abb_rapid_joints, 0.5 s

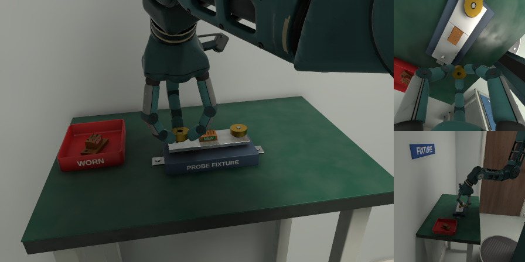R joints -61 5 96 -19 -66 -150, 296 326 84, 0 0 -100, -83 -56 0, 22, tips 0 -20 151, 17 10 151, -17 10 151. Torso joints 803. Base. Camera -102 129 326, 81 34 -48, 37 -93 -4
MoveAbsJ [-61.1,5.0,95.8,-18.8,-65.5,-150.4], vmax, fine, tool0;
g_MoveTo 22.4;
Set_thumb [0.0,-19.8,151.4];
Set_index [16.9,9.8,151.0];
Set_middle [-16.6,9.6,150.7];
Set_torso [802.7];
Set_base [0.0,0.0,0.0];

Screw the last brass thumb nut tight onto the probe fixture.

MoveAbsJ [-56.2,10.9,86.6,-9.7,-58.8,-164.9], vmax, fine, tool0;
g_MoveTo 7.8;
Set_thumb [0.0,-2.6,143.2];
Set_index [-2.1,-3.2,139.1];
Set_middle [1.4,-2.4,139.7];
